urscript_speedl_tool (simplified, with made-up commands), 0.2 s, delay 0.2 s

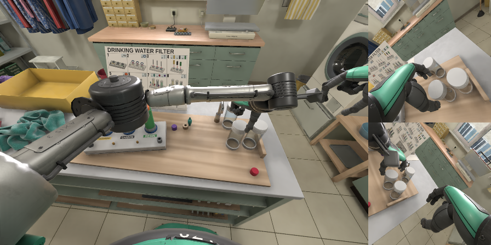R 428 261 308, -1 100 2, -39 -2 92, 44, tips 15 17 124, 24 76 125, 7 76 126, -10 40 66, -21 39 60. L 210 368 349, 0 100 0, 5 0 -100, 69, tips 15 -5 124, 24 -89 125, 6 -88 125, -10 -40 66, -21 -39 59. Base. Head 7 45. Camera 1392, 0 74 68, 100 1 0

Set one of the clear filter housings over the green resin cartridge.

right: speedl(in_tool([0.000, 0.000, 0.000, 0.00, 0.00, 0.00]), a=5)
right: rq_move(136)
right: set_thumb([0.000, 0.000, 0.000])
right: set_index([0.000, 0.000, 0.000])
right: set_middle([0.000, 0.000, 0.000])
right: set_ring([0.000, 0.000, 0.000])
right: set_little([0.000, 0.000, 0.000])
left: speedl(in_tool([0.003, 0.001, 0.078, 0.00, 0.05, -0.04]), a=5)
left: rq_move(73)
left: set_thumb([0.000, 0.000, 0.000])
left: set_index([0.000, 0.000, 0.000])
left: set_middle([0.000, 0.000, 0.000])
left: set_ring([0.000, 0.000, 0.000])
left: set_little([0.000, 0.000, 0.000])
set_base([0.000, 0.000, 0.00])
set_head([0.00, 0.00])
